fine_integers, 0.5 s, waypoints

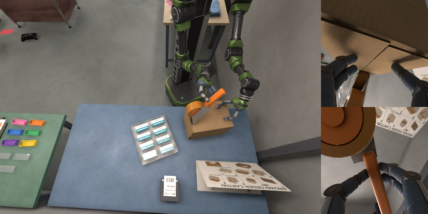R 635 -314 1190, 97 -24 0, 23 91 -35, 16, tips 0 -17 144, 12 15 147, -12 18 146. L 690 -194 1008, -5 -72 -69, 100 2 -9, 65, tips 0 41 146, 12 -40 147, -12 -40 147. Base. Camera 882 -696 1910, -40 14 -91, 39 92 -3
63501,-31400,119023,-911,15853,-4704,1618,0,-1674,14403,1151,1471,14689,-1152,1838,14562,69004,-19429,100796,17253,18216,-8245,6462,0,4140,14601,1152,-4025,14684,-1152,-4039,14660,0,0,0

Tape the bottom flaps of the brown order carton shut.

64409,-31683,119258,-1315,16358,-4774,132,0,366,13497,1152,60,14156,-1152,-506,13573,68810,-19498,99469,17391,18377,-8276,4803,0,3639,14530,1152,-2894,14633,-1151,-4012,14693,-18,40,4
